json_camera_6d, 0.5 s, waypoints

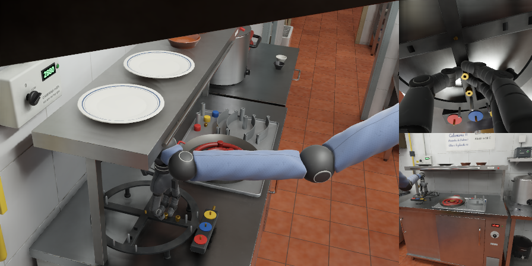R -119 266 1491, -4 86 51, 53 -42 74, 0, tips 0 -16 176, 15 1 173, -15 13 178. Base. Camera 1070, 5 -86 -51
{"arm": {"position": [-0.119, 0.266, 1.491], "rotation": [-0.850, -0.298, 0.435, 0.525, -0.417, 0.742], "gripper": 0.000, "thumb": [0.000, -0.016, 0.176], "index": [0.015, 0.001, 0.173], "middle": [-0.015, 0.013, 0.178]}, "base": [0.000, 0.000, 0.000]}

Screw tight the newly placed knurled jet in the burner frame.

{"arm": {"position": [-0.117, 0.265, 1.493], "rotation": [-0.513, -0.454, 0.729, 0.857, -0.228, 0.461], "gripper": 0.000, "thumb": [0.000, 0.001, 0.169], "index": [0.015, -0.005, 0.172], "middle": [-0.015, -0.006, 0.171]}, "base": [0.000, 0.000, 0.000]}
